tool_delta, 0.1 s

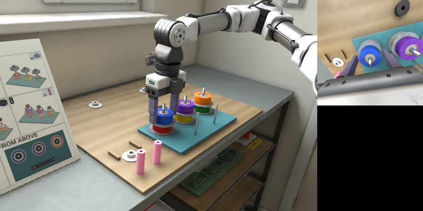R 37 334 677, 0 100 0, 68 0 73, 74. Base. Camera 404, 3 41 91, 100 -7 0

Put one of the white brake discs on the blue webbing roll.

R500500494 B500500500
